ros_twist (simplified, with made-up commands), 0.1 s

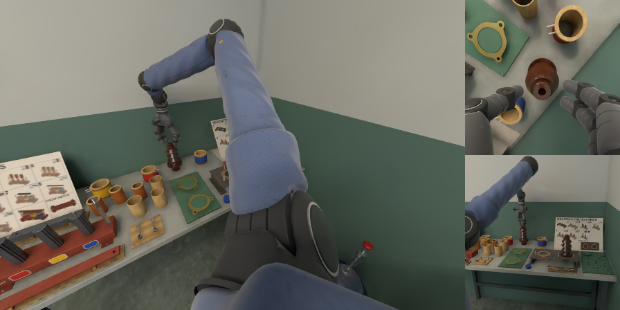R 764 -727 204, 0 1 -100, 100 -5 0, 62, tips 0 -43 176, 15 42 178, -15 41 178. Base. Head -68 32. Camera 90 -92 639, 32 -78 -53, -93 -38 0

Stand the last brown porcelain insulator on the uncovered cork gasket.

twist: {linear: {x: 0.000, y: 0.002, z: -0.077}, angular: {x: 0.00, y: 0.00, z: 0.00}}
gripper: {position: 0.062}
thumb: {thumb_x: 0.000, thumb_y: 0.000, thumb_z: 0.000}
index: {index_x: 0.000, index_y: 0.000, index_z: 0.000}
middle: {middle_x: 0.000, middle_y: 0.000, middle_z: 0.000}
cmd_vel: {linear: {x: 0.000, y: 0.000}, angular: {z: 0.00}}
head: {pan: 0.00, tilt: 0.00}
